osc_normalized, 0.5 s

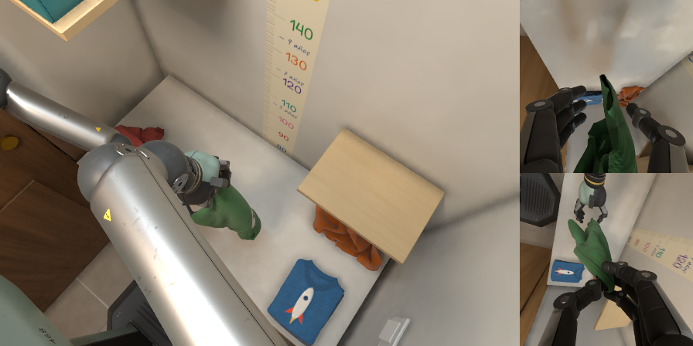R 503 -75 544, 31 1 -95, 86 43 29, 0, tips 0 -4 142, 23 2 144, 0 12 148, -23 1 144. L 504 8 195, 23 -64 -74, 97 15 18, 59, tips 0 39 145, 23 -38 146, 0 -37 147, -23 -37 146. Base. Camera 386 -278 1176, 28 21 -94, 62 -78 1

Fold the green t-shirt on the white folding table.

[0.000, 0.000, 0.000, 0.000, 0.000, 0.000, 1.00, 0.000, 0.000, 0.000, 0.000, 0.000, 0.000, 0.000, 0.000, 0.000, 0.000, 0.000, 0.000, 0.048, -0.143, -0.153, 0.000, 0.000, 0.000, 0.13, 0.000, -0.012, 0.000, 0.000, 0.015, 0.000, 0.000, 0.015, 0.000, 0.000, 0.015, 0.000, 0.000, 0.000, 0.000]
